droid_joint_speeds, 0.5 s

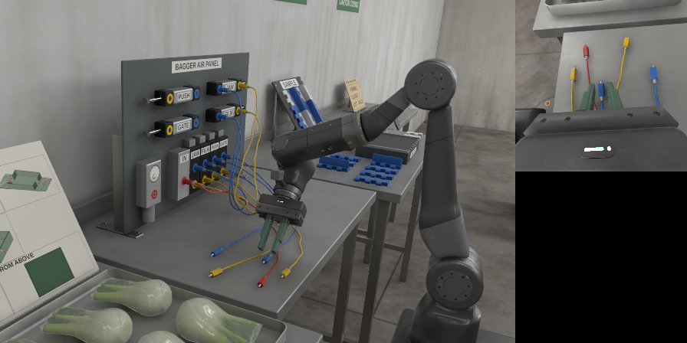R joints -4 22 92 48 72 -107, 461 139 36, -2 71 -71, 100 4 0, 22. Torso joints 295. Base. Camera 52 1123 538, 40 -87 -29, -90 -43 6

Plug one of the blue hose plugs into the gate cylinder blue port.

[0.00, 0.05, 0.04, 0.02, -0.06, -0.07, 1.00, 0.000, 0.000, 0.000, 0.000]
